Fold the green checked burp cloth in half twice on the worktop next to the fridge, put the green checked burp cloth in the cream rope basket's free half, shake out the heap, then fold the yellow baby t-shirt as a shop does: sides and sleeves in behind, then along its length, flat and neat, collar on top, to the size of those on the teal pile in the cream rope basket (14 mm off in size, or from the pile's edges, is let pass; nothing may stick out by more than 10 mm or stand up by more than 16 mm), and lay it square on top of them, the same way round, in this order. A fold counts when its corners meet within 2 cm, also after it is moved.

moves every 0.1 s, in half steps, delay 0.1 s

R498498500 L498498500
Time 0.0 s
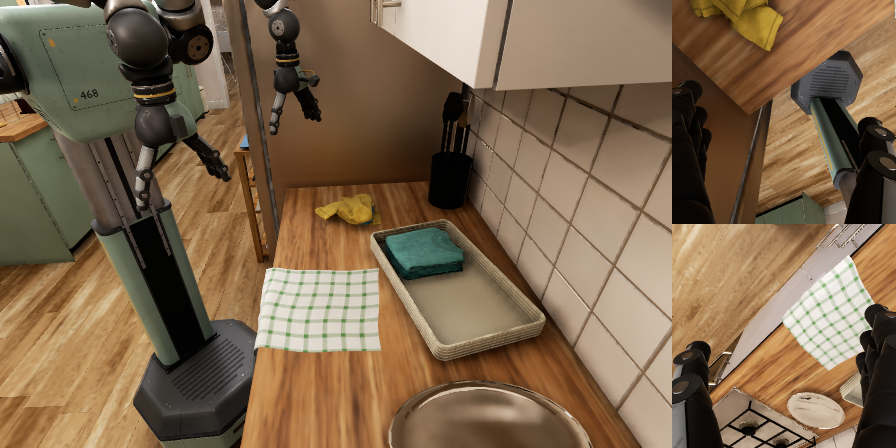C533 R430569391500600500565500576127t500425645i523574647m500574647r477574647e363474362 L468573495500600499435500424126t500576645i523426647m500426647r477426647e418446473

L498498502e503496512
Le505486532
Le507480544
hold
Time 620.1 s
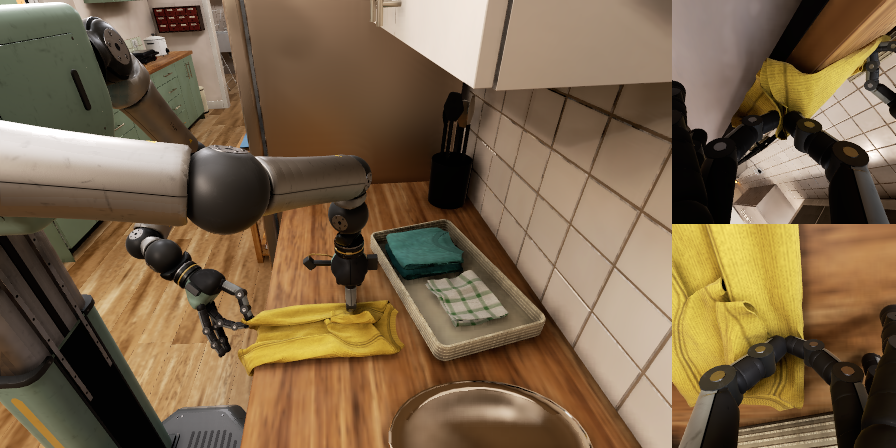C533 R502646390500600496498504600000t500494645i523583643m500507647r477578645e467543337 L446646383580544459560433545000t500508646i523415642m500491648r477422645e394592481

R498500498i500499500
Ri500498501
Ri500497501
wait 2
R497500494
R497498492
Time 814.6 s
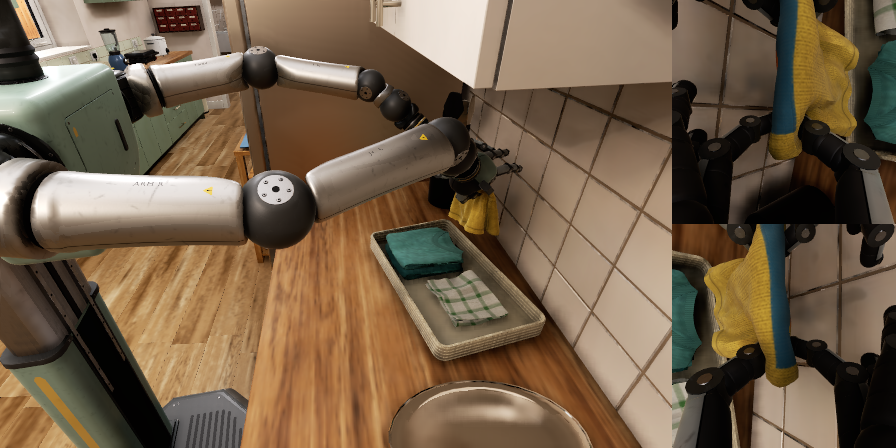C533 R579597429552562558569429513005t500485644i523586642m500508645r477578645e478555345 L576594454570562466431571487005t500513644i523422645m500491645r477422645e449537490

R498508498 L500508498
R494512499500500498500 L496510498
R494514499 L494512499
R494516497 L494514499
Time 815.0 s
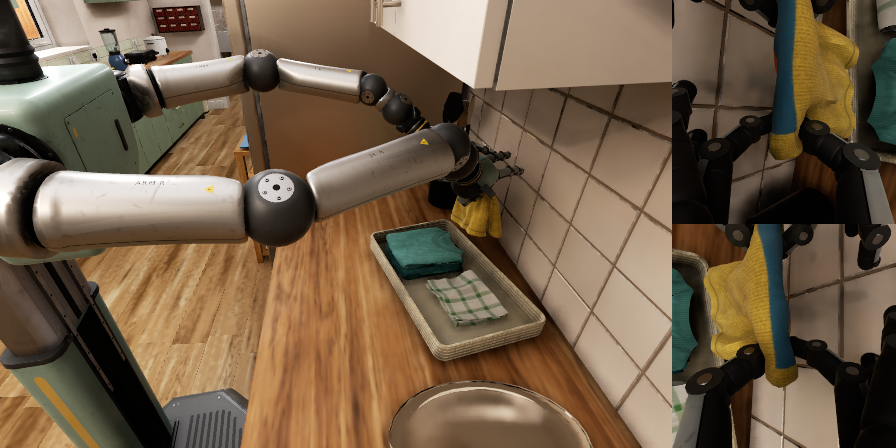C533 R580599429553561558568428513005t500485644i523586642m500508645r477578645e478555346 L577597454571562466431572487005t500513644i523422645m500491645r477422645e450539489

R494518497 L494516499
R494518497 L496516498
R492516497 L494514499
R492514497 L494512497
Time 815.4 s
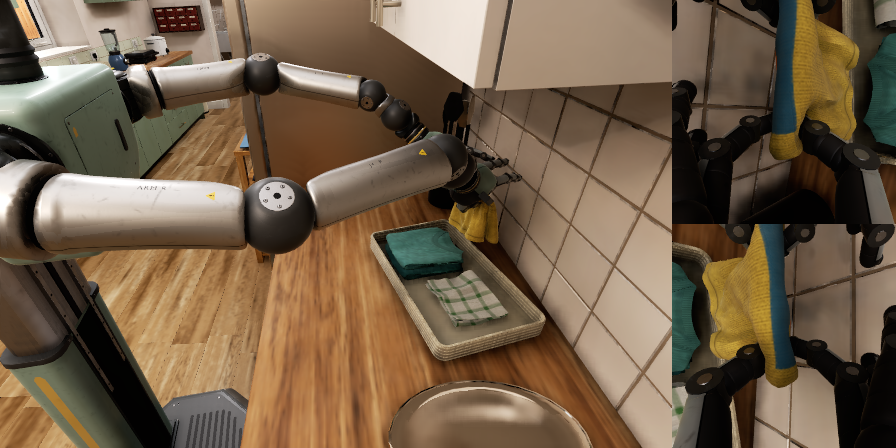C533 R580604429553561558568428513005t500485644i523586642m500508645r477578645e477558346 L576600454571562466431572487005t500513644i523422645m500491645r477422645e450541490

R492512497 L492510497e503504490
R490510497 L490508497
R487508495 L490506499
R489504495 L490504499
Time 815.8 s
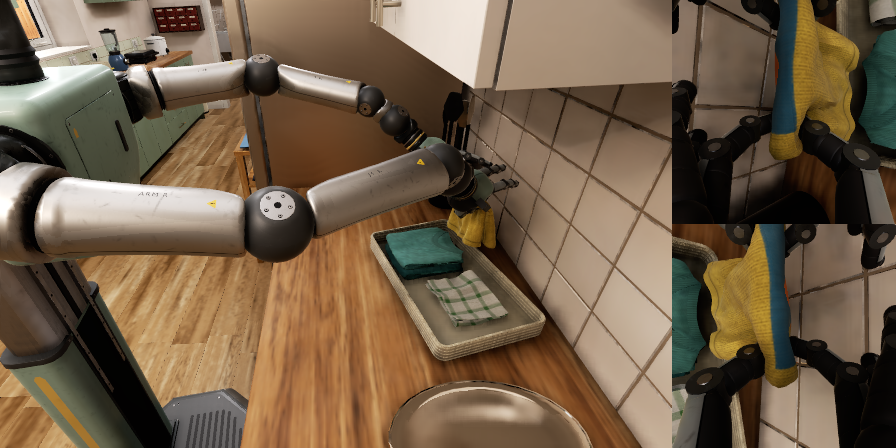C533 R579607429553561558568428513005t500485644i523586642m500508645r477578645e477561345 L575603454571562466432572487005t500513644i523422645m500491645r477422645e449541490

R490504497 L492504497
hold
hold
R496498496 L496498498
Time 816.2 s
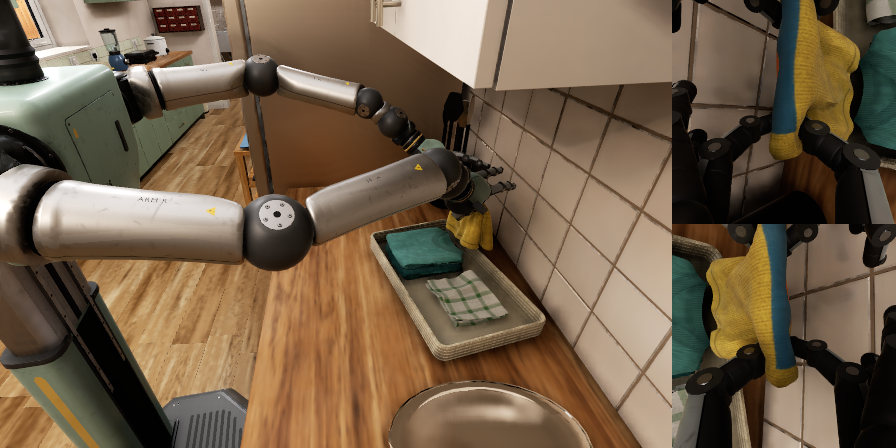C533 R578608428553561558568428513005t500485644i523586642m500508645r477578645e477562343 L575605454571562467431572487005t500513644i523422645m500491645r477422645e449542491

hold
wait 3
R494498499
hold
hold
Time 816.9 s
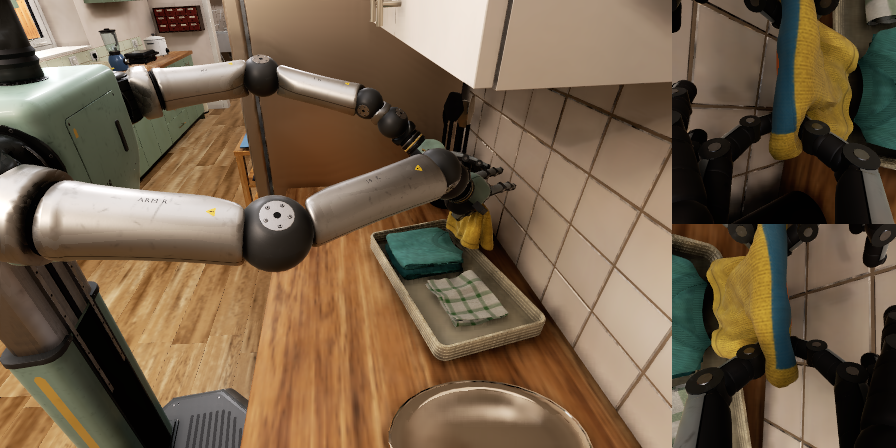C533 R578608428553561558568428513005t500485644i523586642m500508645r477578645e477562343 L574605454571562466431572487005t500513644i523422645m500491645r477422645e449542491

hold
hold
hold
hold
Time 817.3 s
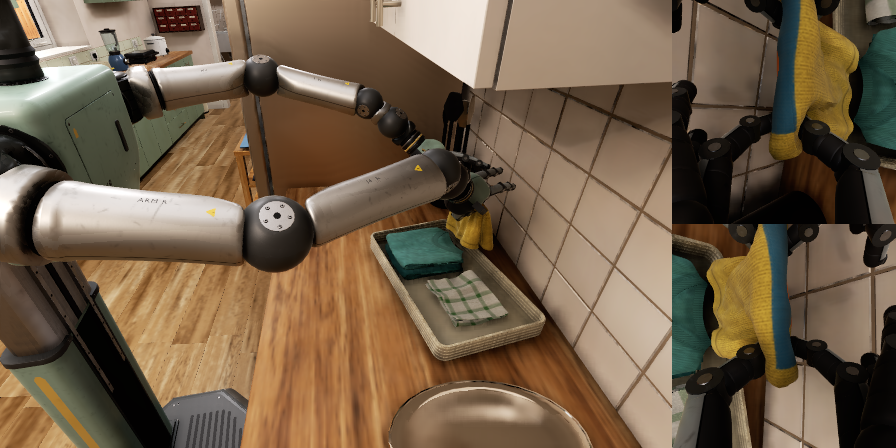C533 R578608428553561558568428513005t500485644i523586642m500508645r477578645e477562343 L574605454571562466431572487005t500513644i523422645m500491645r477422645e449542491

hold
hold
L496498498
R494500497 L496500498
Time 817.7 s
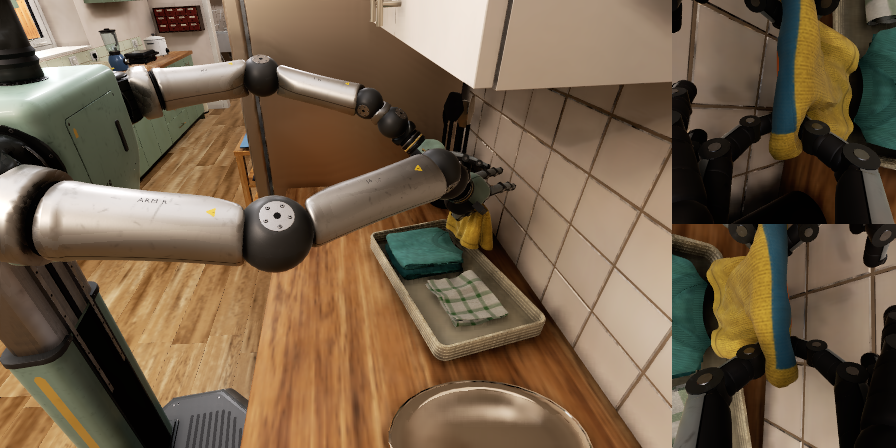C533 R578608428553561558568428513005t500485644i523586642m500508645r477578645e477562343 L574605454571562466431572487005t500513644i523422645m500491645r477422645e449542491

R494504497500500502500 L496504498498500500500
R496506498 L496506498
R496506498 L496508500
R494508497 L494508501500500502500
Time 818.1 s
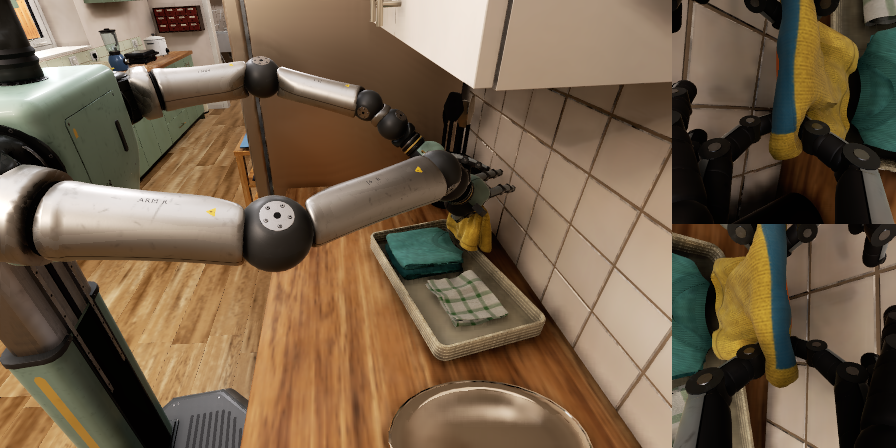C533 R578610428553562558569429513005t500485644i523586642m500508645r477578645e477563343 L574606454571562466431571487005t500513644i523422645m500491645r477422645e449543491

R492508497498500502500 L492506499
R492504497 L492504497498498502500
R489500495500500502500 L490504499
R485500496500500502500 L486502498
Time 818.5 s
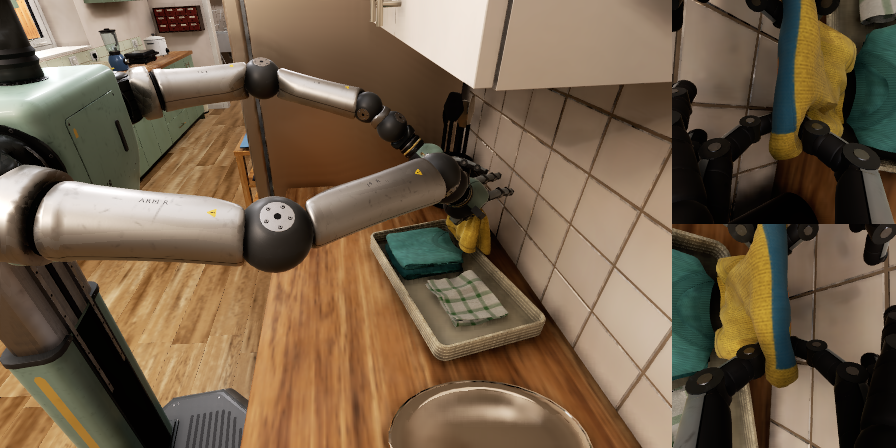C533 R577611428552563558570430514005t500485644i523586642m500508645r477578645e477563344 L573608454570563466430570486005t500513644i523422645m500491645r477422645e449543491

R483500496 L483500496500502502500
R481500494500500502500 L484500498
R481500494 L483500496500500502500
R481500496500500502500 L481500494
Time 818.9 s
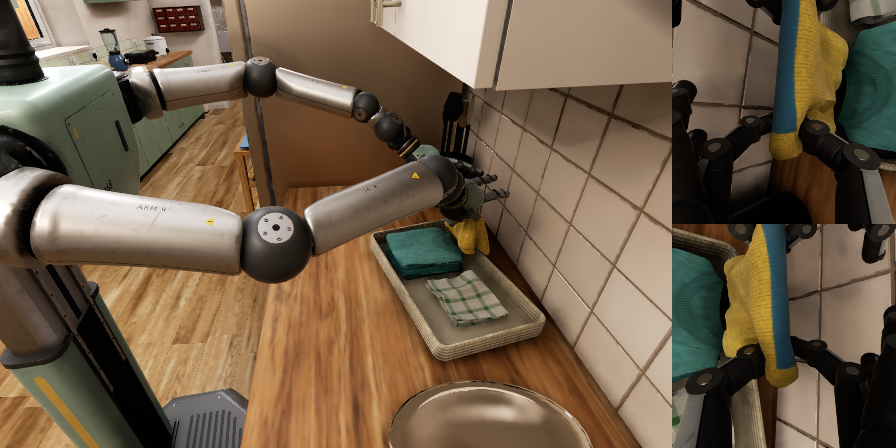C533 R574612427551564558571431514005t500485644i523586642m500508645r477578645e476565340 L571609453569563465429569486005t500513644i523422645m500491645r477422645e448543494

R481500494e503496494 L481500496
R481500494498500502500e502496496 L481500496498500502500
R481500496e500500498 L483500496
R483502496500500502500 L483502496500500502500
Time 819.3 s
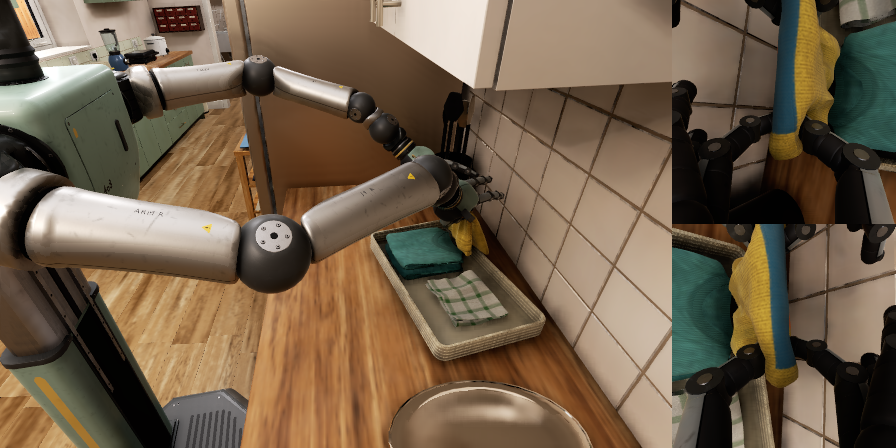C533 R571612427550565558572432514005t500485644i523586642m500508645r477578645e476566337 L567609452568564465429568485005t500513644i523422645m500491645r477422645e446543496

R483502496500500502500 L484502498500500502500
R483502496 L486502498500500502500
R485500496500500502500 L485502496500500502500
R485500496500500504500 L483502496500500502500
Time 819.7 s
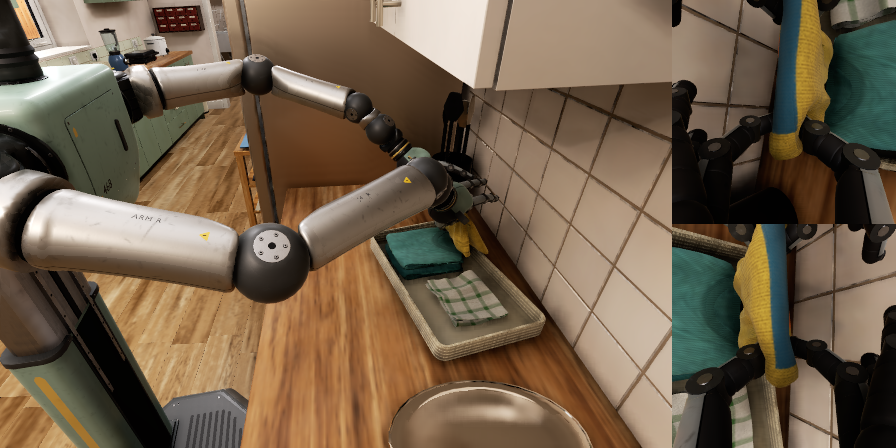C533 R568613426550565557573433514005t500485644i523586642m500508645r477578645e476567334 L565610452568565465428567485005t500513644i523422645m500491645r477422645e445542498

R485502496 L483502496498500502500
R483502496498498502500 L486502498498500504500
R483502496498498502500 L486502498
R485502496500500502500 L485502496
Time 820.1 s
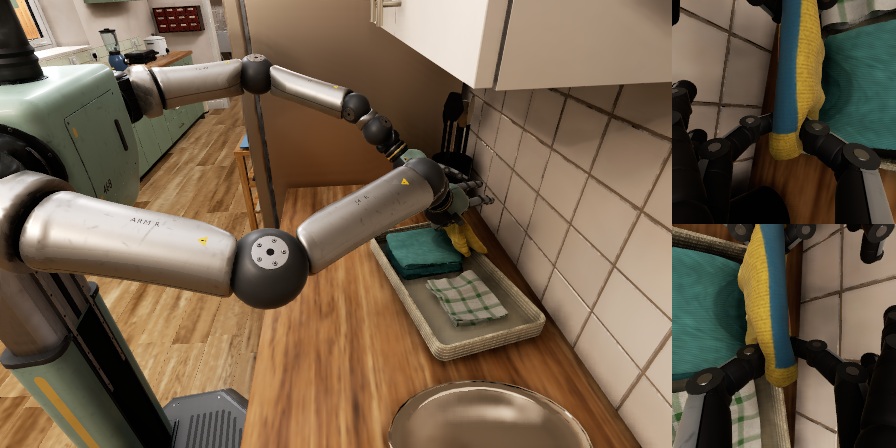C533 R565614425548567557574434515005t500485644i523586642m500508645r477578645e476568333 L562611452566566465426566485005t500513644i523422645m500491645r477422645e444542500

R485502496500500502500 L485504496500500502500
R486502498500500502500 L487502495
R488502497 L488500497500500502500
R490500497500500502500 L490500499
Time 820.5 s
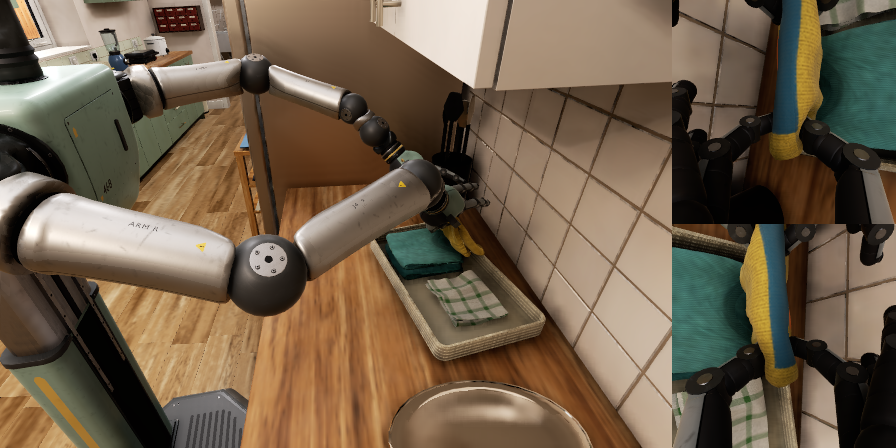C533 R563615425547567557575435515005t500485644i523586642m500508645r477578645e475570331 L560612451565567465425565485005t500513644i523422645m500491645r477422645e443542501

R494498497 L492500499
hold
R496498498
hold
hold
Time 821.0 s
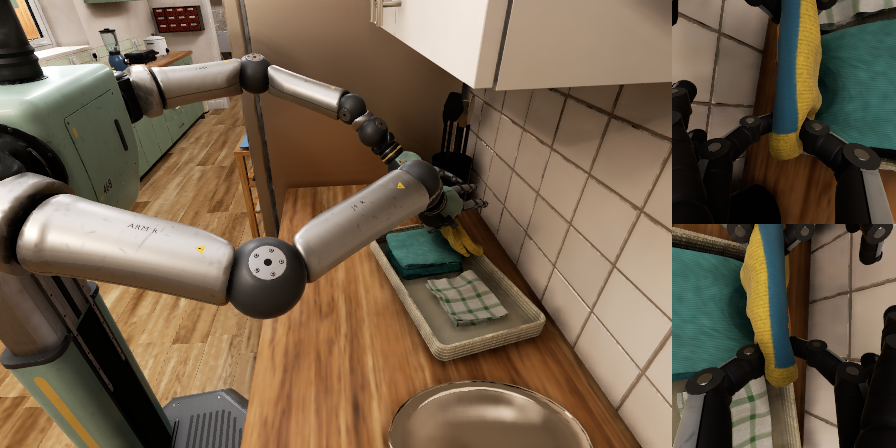C533 R562615425546567557575436515005t500485644i523586642m500508645r477578645e475570330 L559613451565567465425564485005t500513644i523422645m500491645r477422645e442542502

hold
hold
hold
R498498498
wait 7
L496498498
R494500499 L494500499
R492502497 L492502499
R490504497 L490502497e502498498
R488504497500500498500 L489504495
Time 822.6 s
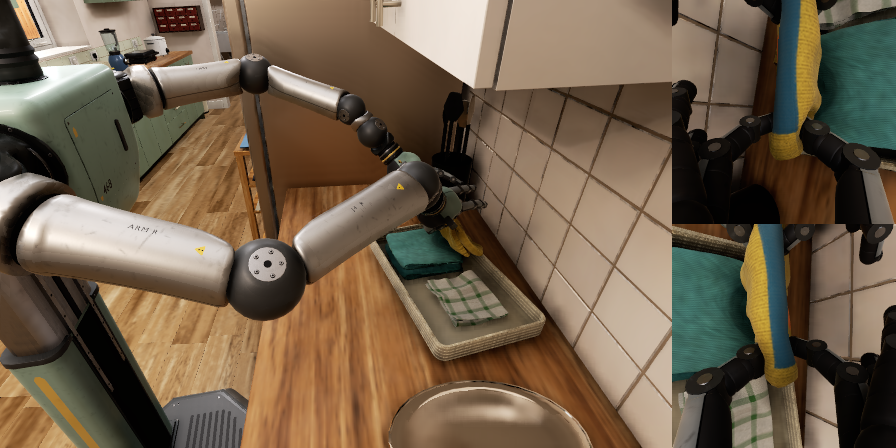C533 R562616425546567557575436515005t500485644i523586642m500508645r477578645e475571330 L558613451565567465425564485005t500513644i523422645m500491645r477422645e442543502

R486506498 L487504495
R485506496500500498500 L485506496500500498500
R485508496 L486508498
R486508498500500498500 L484508498502500498500
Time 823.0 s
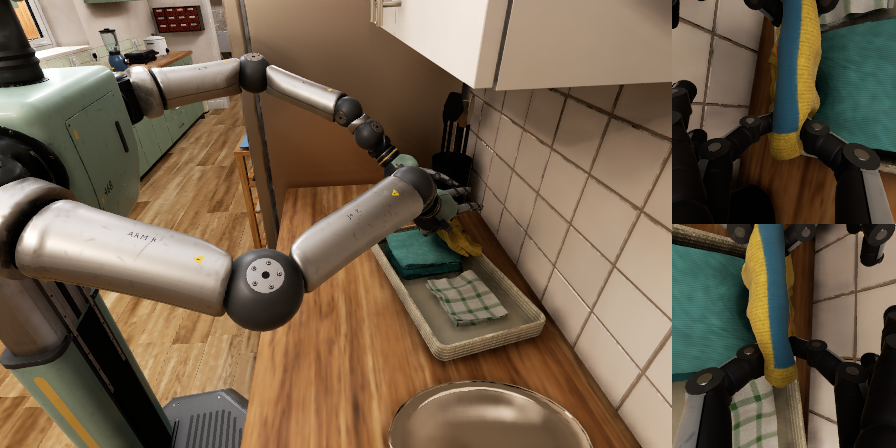C533 R559617424547567557575435515005t500485644i523586642m500508645r477578645e474573328 L556614450565567465425565485005t500513644i523422645m500491645r477422645e441542503

R486508498 L486506498
R486508498 L486508498
R487508495500500498500 L485508496500502498500
R487508495 L485508496
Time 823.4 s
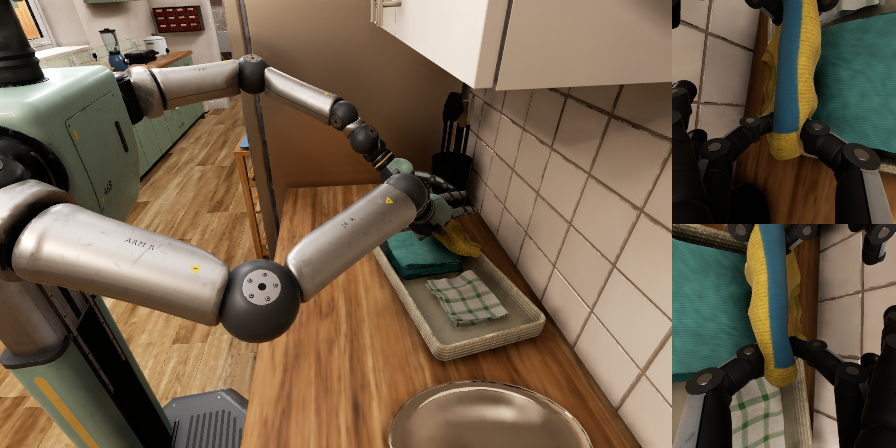C533 R557620424548567557574434515005t500485644i523586642m500508645r477578645e473575326 L553617450566567465426566485005t500513644i523422645m500491645r477422645e440543505

R485508496502500498500 L485508496500500498500
R486508498502500498500 L486508498
R486508498 L486510498500500498500
R488508497500500498500e495502494 L487510495
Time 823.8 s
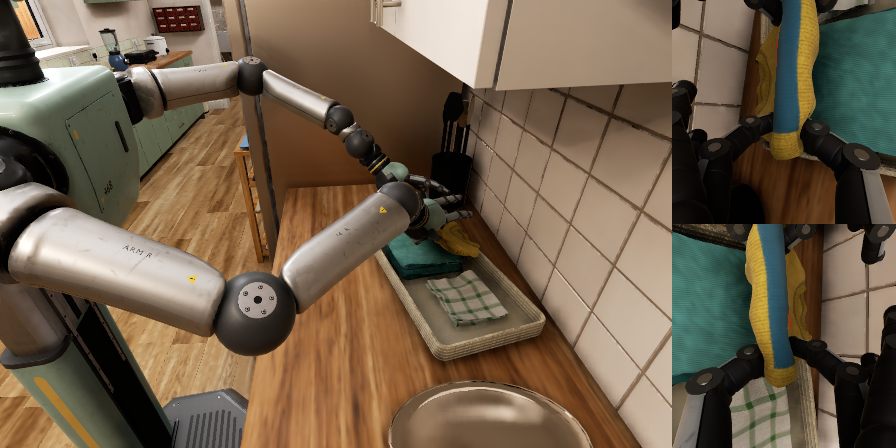C533 R555622424549566557573433514005t500485644i523586642m500508645r477578645e471578323 L551619449567566465427567486005t500513644i523422645m500491645r477422645e438545507

R487510495 L488508497502500498500
R487510495500500498500 L488508497502500496500
R485510496502500496500 L486510498
R488510497 L486510498500500498500
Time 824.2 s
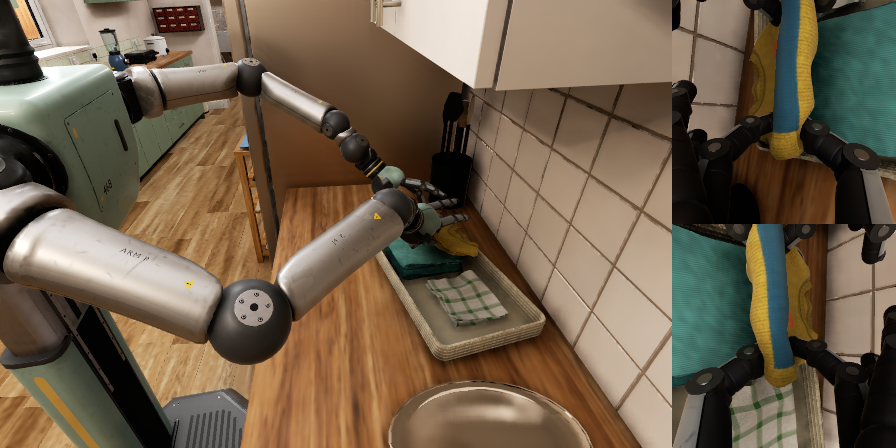C533 R552624423550565557572432514005t500485644i523586642m500508645r477578645e470579321 L549621449568564465428568486005t500513644i523422645m500491645r477422645e437546508

R488510497 L487508495
R488510497500500498500 L487510495502500498500
R487508495500500496500 L488508497
R487508495 L488508497500500498500
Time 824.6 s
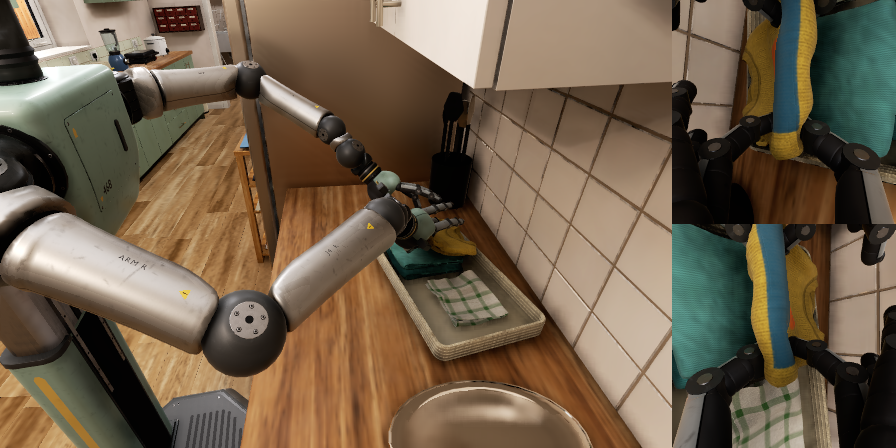C533 R550627423551564558571431514005t500485644i523586642m500508645r477578645e469582319 L546624448569564466429569486005t500513644i523422645m500491645r477422645e436548509

R485508496502500498500 L485508496500500496500
R486508498502500498500 L485508496
R486508498 L486508498500500498500e500504500
R485508496500500498500 L485506496e500502500
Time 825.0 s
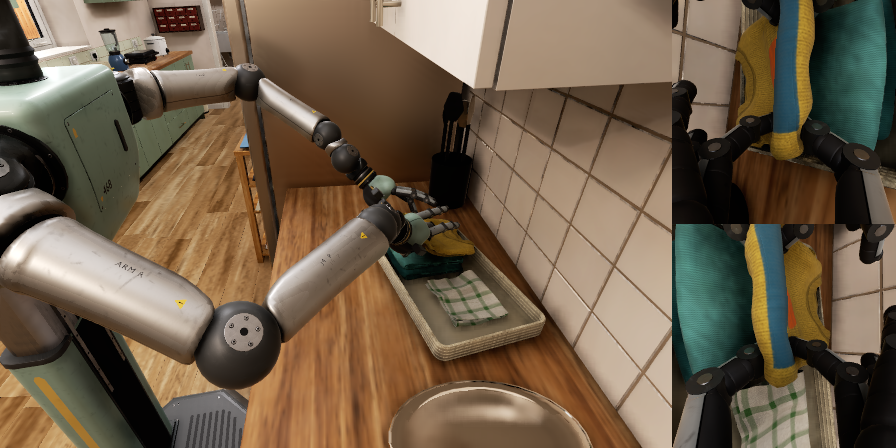C533 R548629422552563558569429514005t500485644i523586642m500508645r477578645e467584317 L544626448570562466431571486005t500513644i523422645m500491645r477422645e435550511

R485506496502500496500 L485506496502500498500e496504502
R485504496 L485504496502500496500e496506502
R486504498 L485504496
R488506497500500498500 L488504499
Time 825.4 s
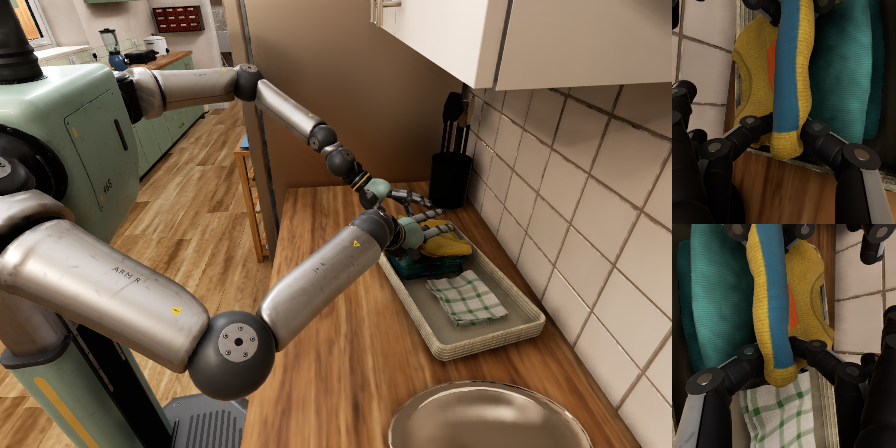C533 R545630421554561558568428513005t500485644i523586642m500508645r477578645e465586314 L541628447572561466432572487005t500513644i523422645m500491645r477422645e434550512

R492504497 L492502499500500498500
R494500499 L494502497
R496498498
L496498498
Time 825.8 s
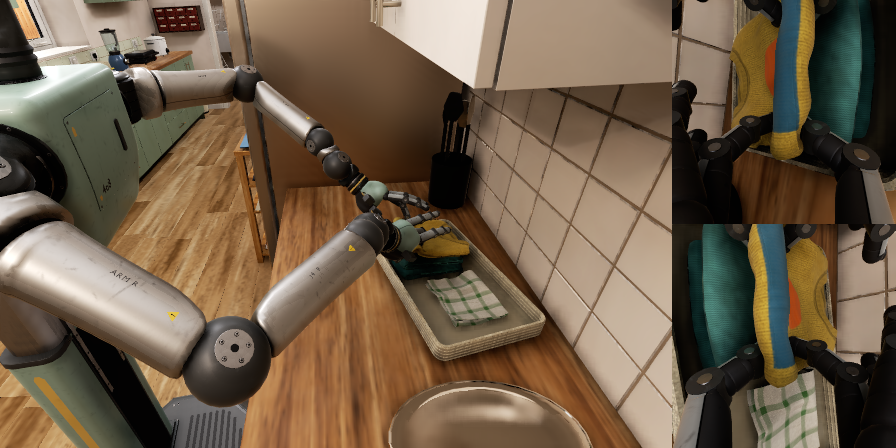C533 R543632421554561558567427513005t500485644i523586642m500508645r477578645e464587313 L540629447572560466433573487005t500513644i523422645m500491645r477422645e433551513

hold
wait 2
R498496498 L500496500
R500494500 L502494500
R504490500 L504490500
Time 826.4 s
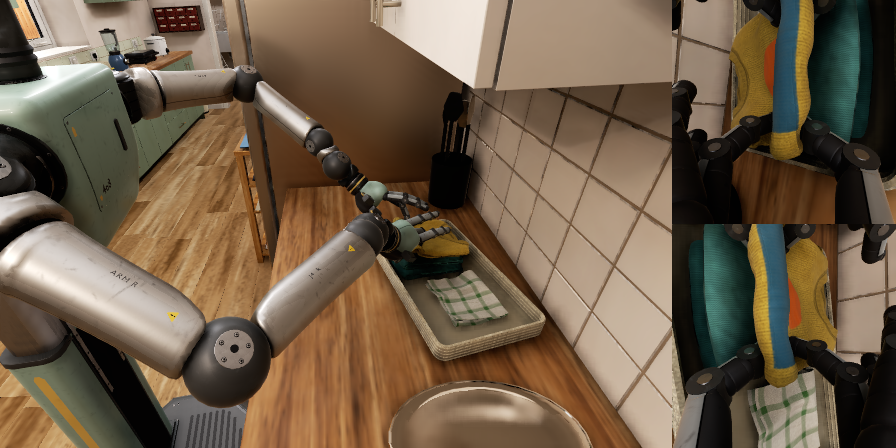C533 R543632421554561558567427513005t500485644i523586642m500508645r477578645e464587313 L540629447572560466433573487005t500513644i523422645m500491645r477422645e433551513

R506488501 L504488500500500502500
R508484501500500502500 L508486501
R510482501 L510482503500500502500
R510482501500500504500 L512482503500500504500
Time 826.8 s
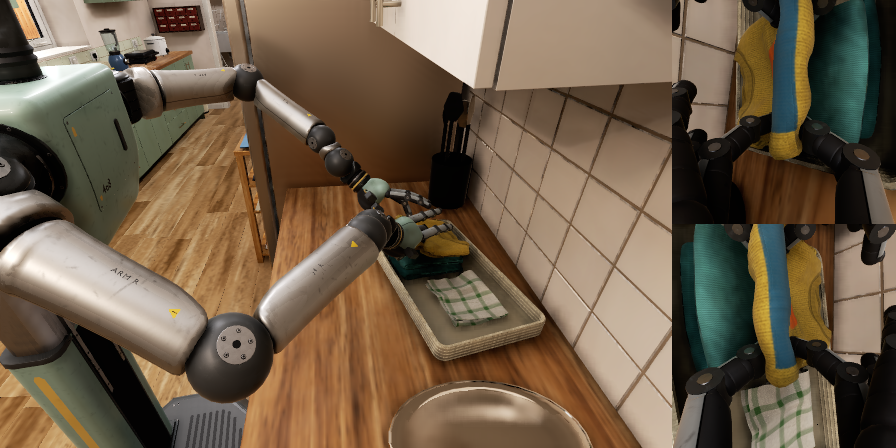C533 R544630422554561558567427513005t500485644i523586642m500508645r477578645e465586314 L541627447572561466432572487005t500513644i523422645m500491645r477422645e433550512

R510482503 L512480503
R512480503498500502500 L512480503500500504500
R512480501498500502500 L512478503
R512478501500500502500 L514480502498500502500
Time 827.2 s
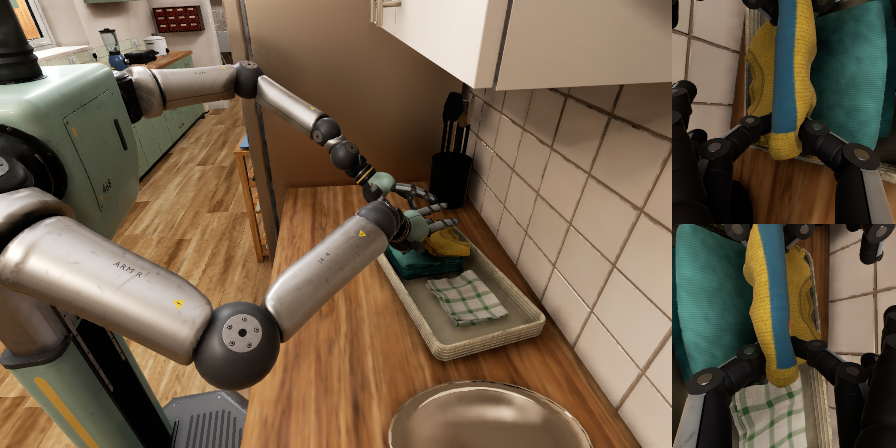C533 R548626422552562558569429514005t500485644i523586642m500508645r477578645e467583317 L544623448570563466430570487005t500513644i523422645m500491645r477422645e435548511

R512480501500500502500 L512480501
R512480503 L512480503500500502500e515486486
R512480503500500502500e514480517 L512480503
R512478501 L512480503
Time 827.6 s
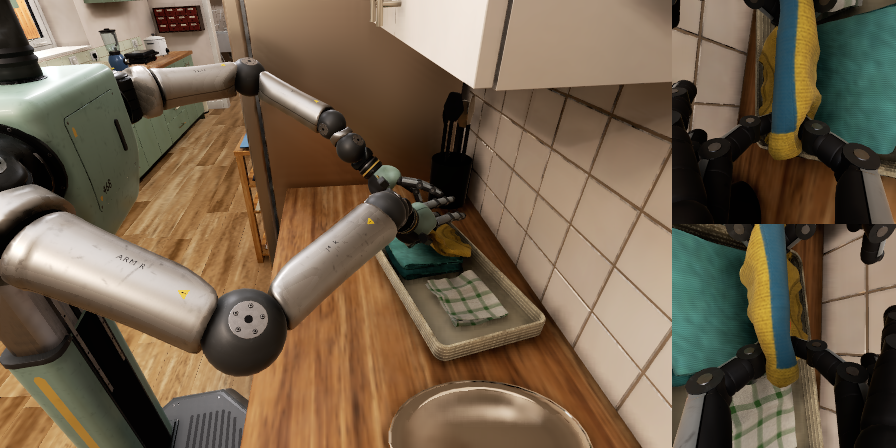C533 R551622423552563558570430514005t500485644i523586642m500508645r477578645e469581319 L547619449569564466429569486005t500513644i523422645m500491645r477422645e436545509

R512478501 L512478501
R510482501 L512482501
R512480503 L514478502
R512480503498500502500 L512480503500500502500
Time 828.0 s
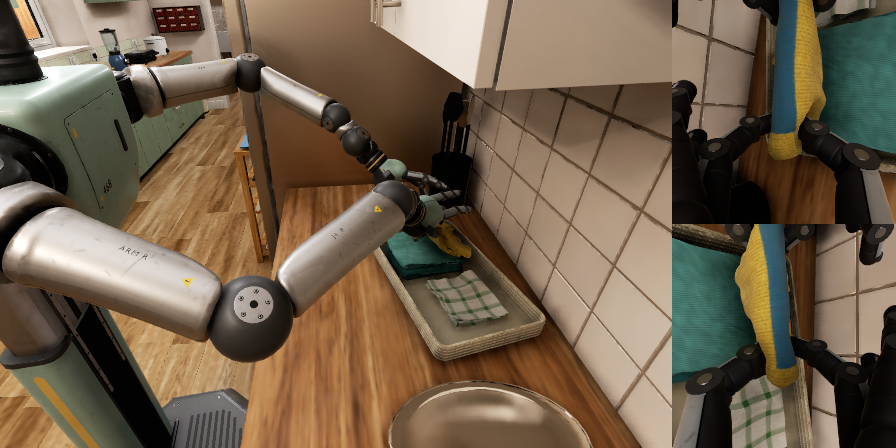C533 R554618423551563558571431514005t500485644i523586642m500508645r477578645e471577321 L551615449569564466429569486005t500513644i523422645m500491645r477422645e438543508

R512480503 L512482501
R512480501 L514480502
R512480501 L512480501
R512480503 L512480503
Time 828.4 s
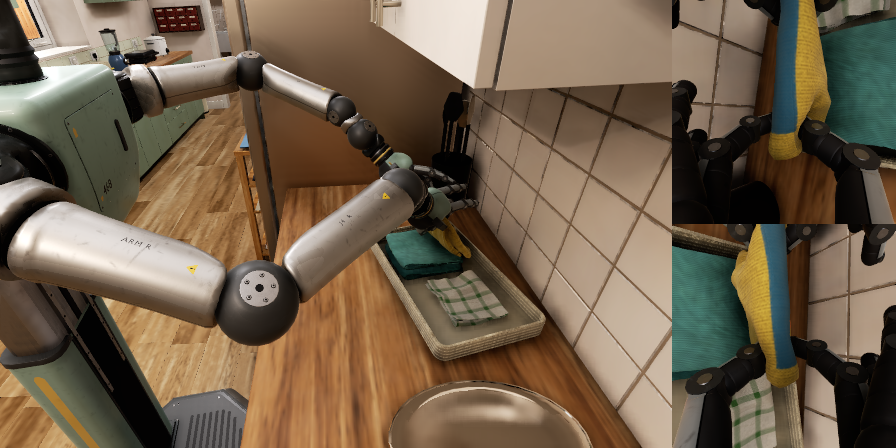C533 R558614424550564558572432514005t500485644i523586642m500508645r477578645e473574324 L554612450568565465428568486005t500513644i523422645m500491645r477422645e439541506

R512482503 L512482503
R514480502 L514482502
R514480502 L514482502
R514482502502500498500 L516480502500500498500
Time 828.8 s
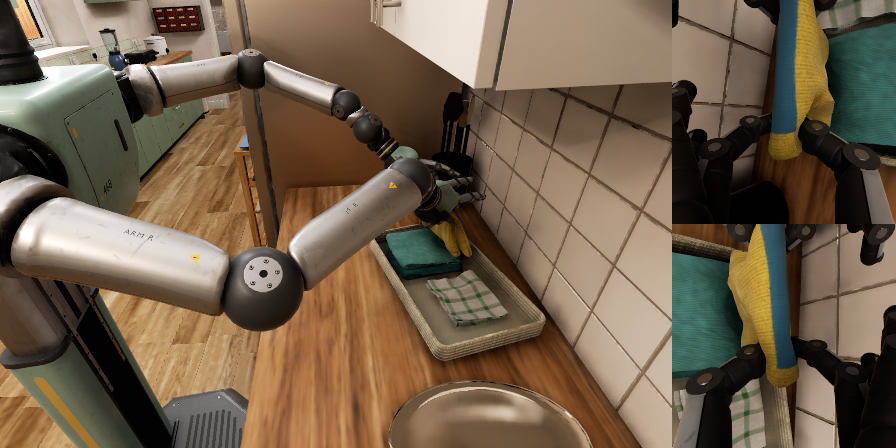C533 R561611425550564558572432514005t500485644i523586642m500508645r477578645e474571327 L557608451568565465428568486005t500513644i523422645m500491645r477422645e440540504

R514482500 L514482502
R514480500500500498500 L514482502502500498500
R514482502 L514482502
R514484502 L514484502
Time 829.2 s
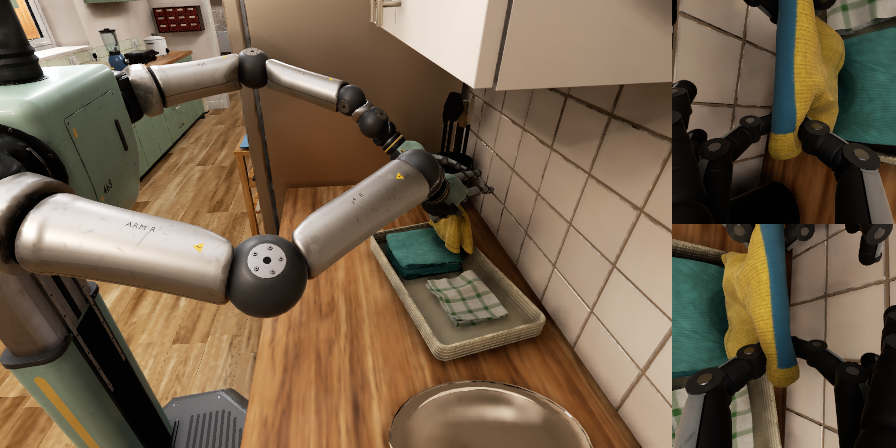C533 R565607426551564558571431514005t500485644i523586642m500508645r477578645e476568330 L561604451569564466429569487005t500513644i523422645m500491645r477422645e442539502

R514484500500500498500 L514486500
R514484500 L516486500500500498500
R514486500502500498500 L516486500
R514486500 L514486500500500498500
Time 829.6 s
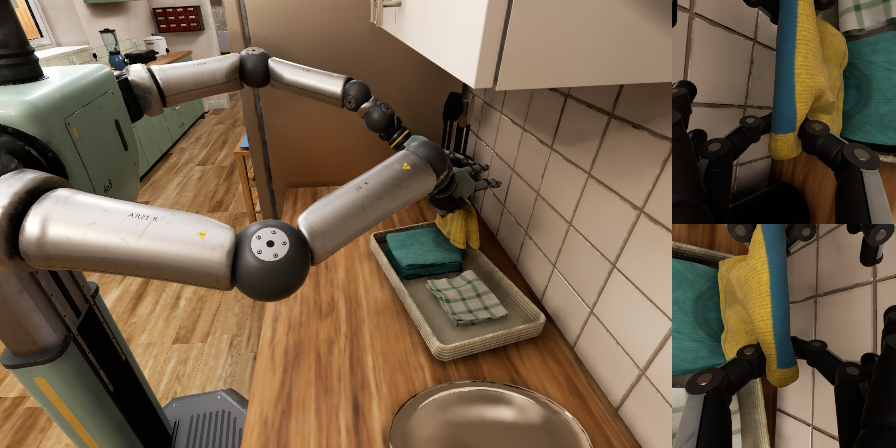C533 R569604426551563558570430514005t500485644i523586642m500508645r477578645e477565333 L565601452569564466429570487005t500513644i523422645m500491645r477422645e444538499

R514488498500500498500 L514486500
R512488499 L512490499502500498500
R508492499 L508492499
R504494500 L504494500
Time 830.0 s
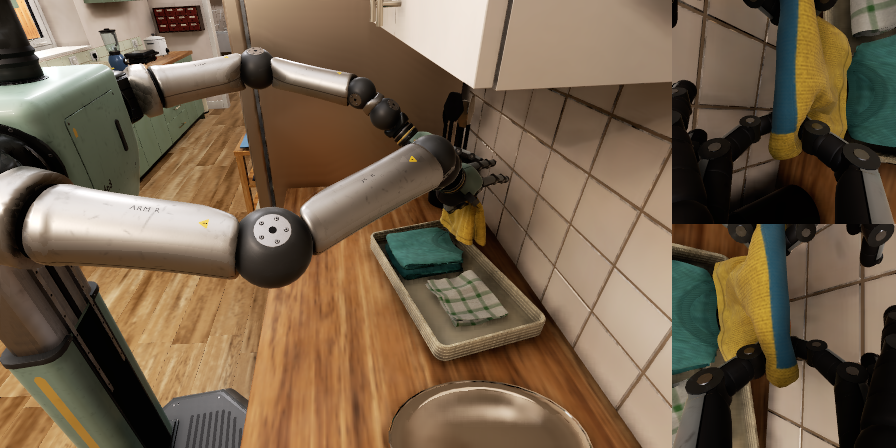C533 R573602426552563558570429514005t500485644i523586642m500508645r477578645e477562336 L569599452570563466430570487005t500513644i523422645m500491645r477422645e446538497

R502496498 L502494498
R500496498 L500496498
hold
hold
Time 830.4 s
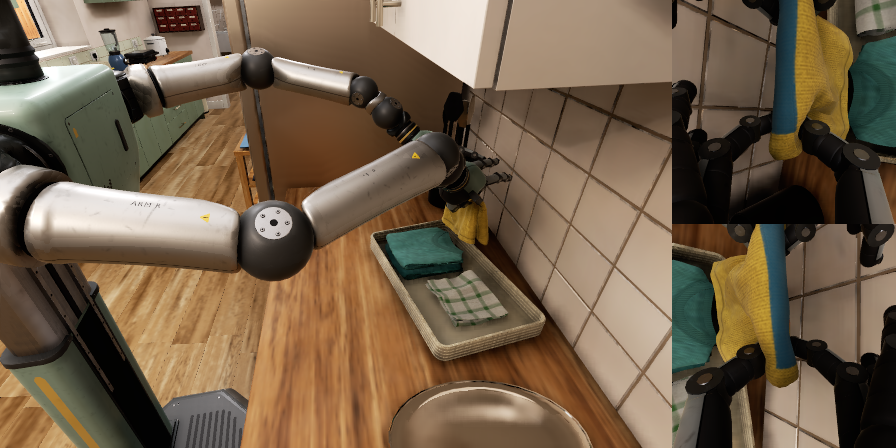C533 R574602427552563558569429514005t500485644i523586642m500508645r477578645e477561337 L570599452570563466430571487005t500513644i523422645m500491645r477422645e446538496

hold
hold
hold
hold
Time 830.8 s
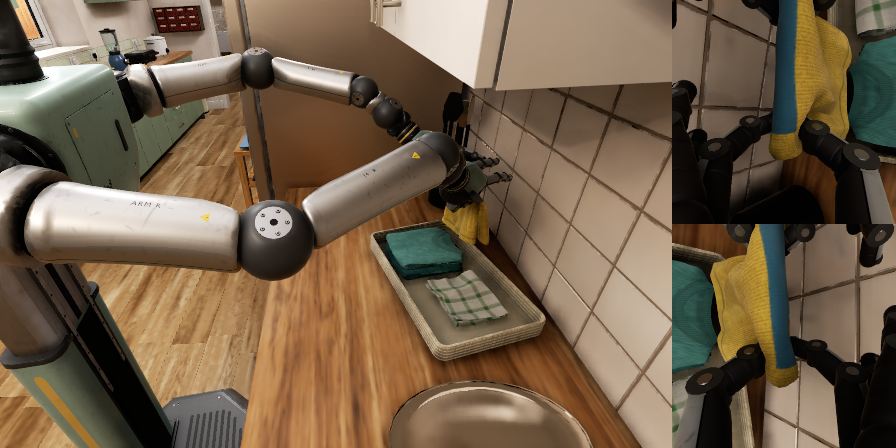C533 R574602427552563558569429514005t500485644i523586642m500508645r477578645e477561337 L570599452570563466430571487005t500513644i523422645m500491645r477422645e446538496

hold
hold
hold
hold
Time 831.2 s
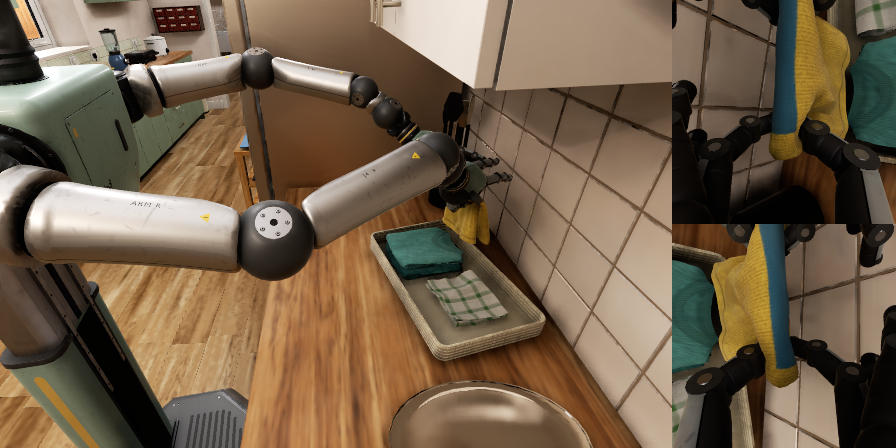C533 R574602427552563558569429514005t500485644i523586642m500508645r477578645e477561337 L570599452570563466430571487005t500513644i523422645m500491645r477422645e446538496

hold
hold
hold
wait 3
R496496498502498500500 L496498498498500498500
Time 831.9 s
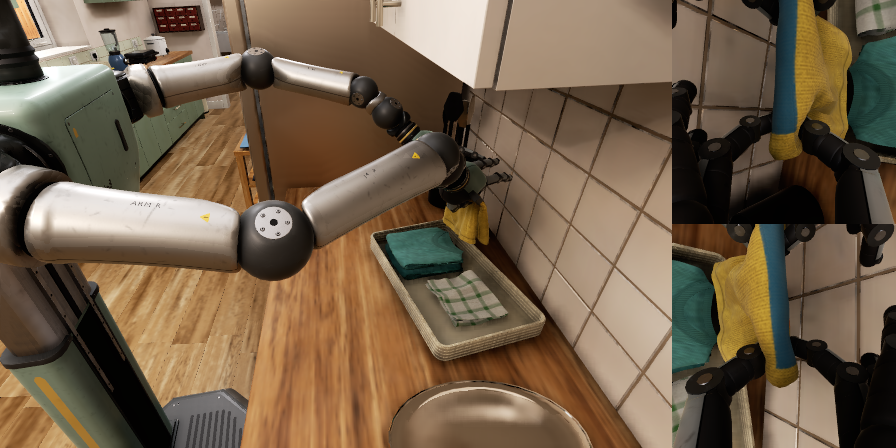C533 R574602427552563558569429514005t500485644i523586642m500508645r477578645e477561337 L570599452570563466430571487005t500513644i523422645m500491645r477422645e446538496

hold
R496498496504498500500 L496498498496502500500
R494498497506496499500 L498496496496506498500
R495498494506494501500 L498498496496506498500
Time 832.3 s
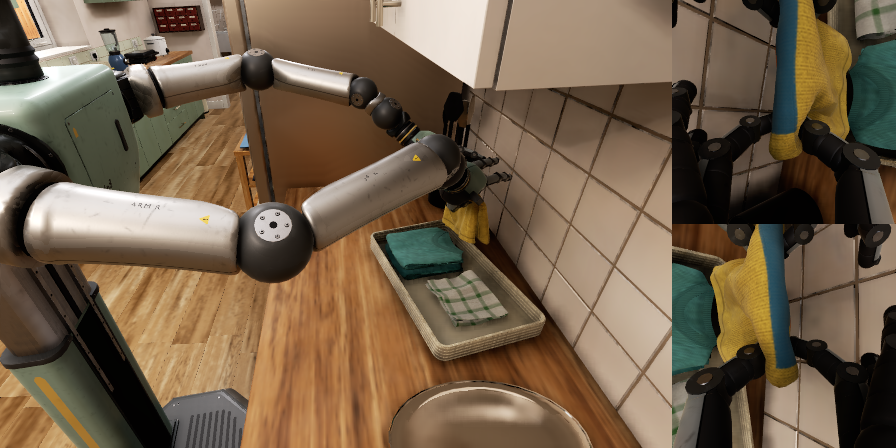C533 R574601427551561560569429513005t500485644i523586642m500508645r477578645e477562337 L570599452570562464431571486005t500513644i523422645m500491645r477422645e446539496

R495496494506494501500 L496498496494506499500
R496494496506494501500 L496496496492506499500
R494496497506494501500 L496498496494506499500
R494496499506494499500 L496498496494504499500
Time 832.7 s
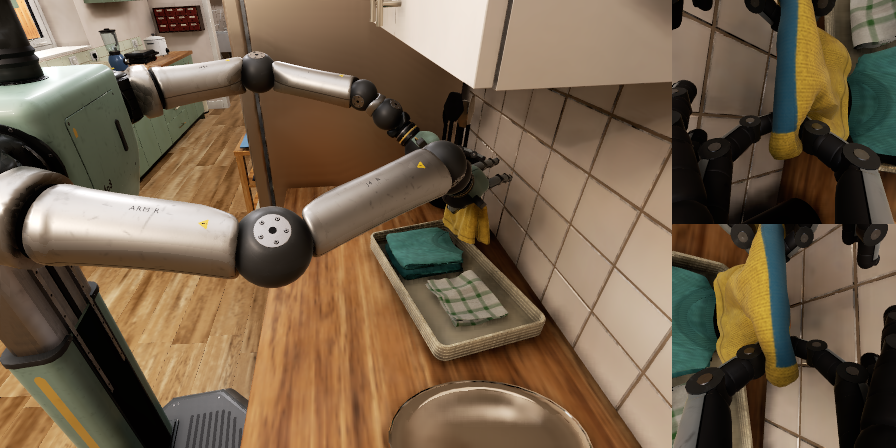C533 R574601426548559565569429513005t500485644i523586642m500508645r477578645e477562336 L570598451569559458431571486005t500513644i523422645m500491645r477422645e446541497

R496498496504494500500 L496496496494504499500
R496496496504496502500
L496498498498502498500
hold
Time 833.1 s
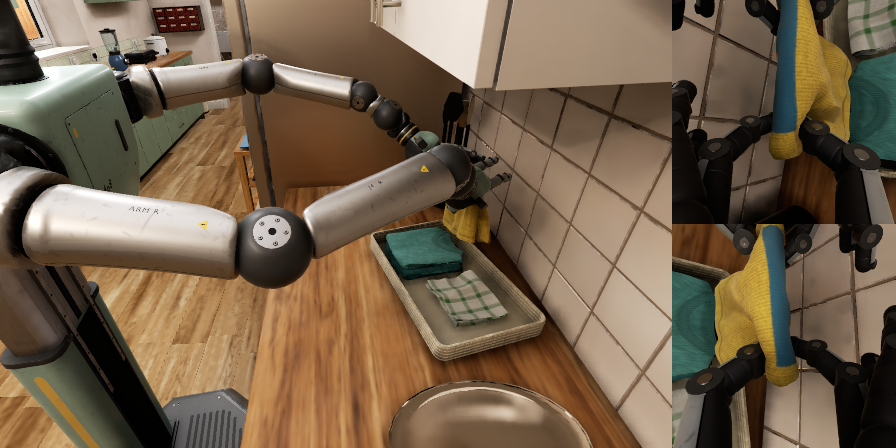C533 R573601426545557569569429513005t500485644i523586642m500508645r477578645e477562335 L570598451568557454431571486005t500513644i523422645m500491645r477422645e445542497

hold
hold
L498498496
hold
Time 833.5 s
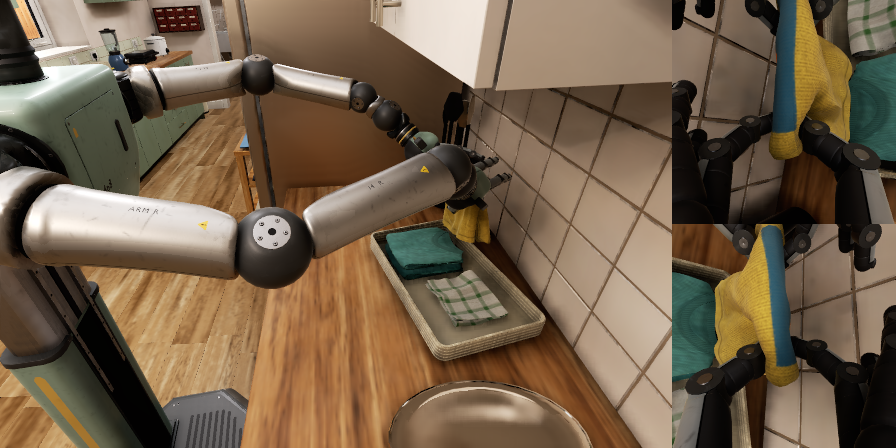C533 R573601426545557569569429513005t500485644i523586642m500508645r477578645e477562335 L570598451568557453431571485005t500513644i523422645m500491645r477422645e445542498

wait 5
R496500498
R498502498 L498500500
R500504498 L500502500
R500504500 L500504500
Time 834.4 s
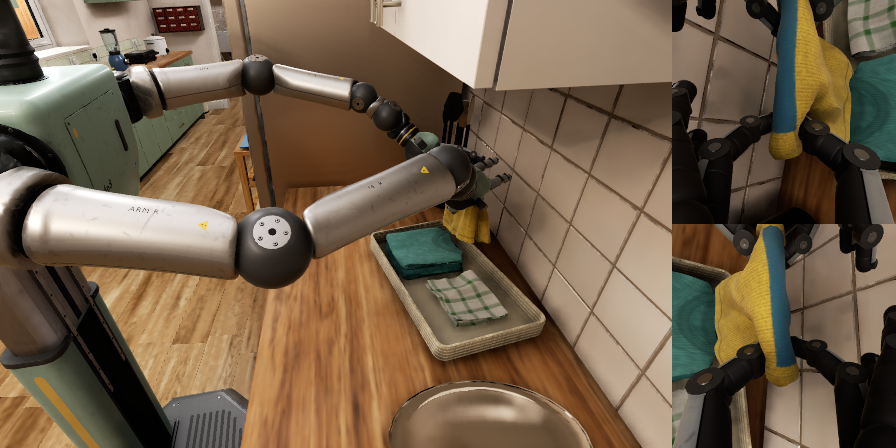C533 R573601426545557569569429513005t500485644i523586642m500508645r477578645e477563336 L570599451568557453431571485005t500513644i523422645m500491645r477422645e445543497

R502506500 L502506500
R502508498 L502508500502500500500
R502510498 L500510500
R500512498 L500510500e510504483
